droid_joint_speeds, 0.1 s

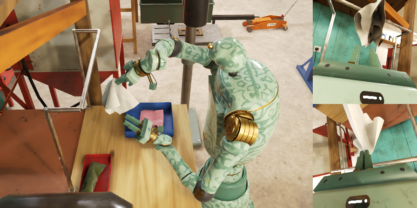R joints 125 -12 -76 61 112 -140 -46, 549 63 464, 72 -24 -65, 31 95 -1, 2. L joints 30 22 -52 109 -81 -56 120, 528 82 258, 78 -12 61, -15 -99 0, 27. Torso joints 331. Base. Camera 403 1072 1235, 0 -75 -66, -100 1 0

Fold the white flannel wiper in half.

[0.00, 0.00, 0.00, 0.00, 0.00, 0.00, 0.00, 1.00, 0.07, -0.04, 0.05, 0.01, 0.09, 0.07, -0.12, 0.75, 0.000, 0.000, 0.000, 0.00]
